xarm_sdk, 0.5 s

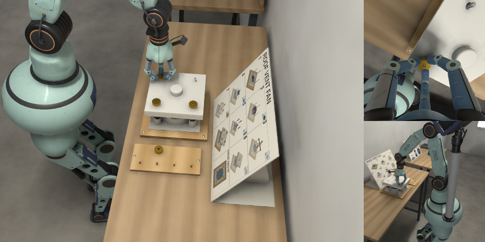R 317 -129 132, 0 0 -100, -23 -97 0, 19, tips 0 -17 145, 16 5 146, -15 11 146. Base. Camera 160 -1111 1071, 15 62 -77, 98 -22 1
arm.set_servo_cartesian([316.8, -128.6, 132.5, -179.9, -0.2, -13.5])
arm.set_gripper_position(116)
arm.move_thumb(0.0, -17.2, 145.4)
arm.move_index(16.4, 4.9, 145.8)
arm.move_middle(-15.2, 11.1, 145.7)
base.move(0.0, 0.0, 0.0)

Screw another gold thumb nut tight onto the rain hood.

arm.set_servo_cartesian([316.4, -129.7, 132.7, -179.9, -0.3, -32.6])
arm.set_gripper_position(27)
arm.move_thumb(0.0, 2.5, 134.2)
arm.move_index(-13.6, 1.9, 129.8)
arm.move_middle(4.9, -10.8, 129.8)
base.move(0.0, -0.1, 0.0)
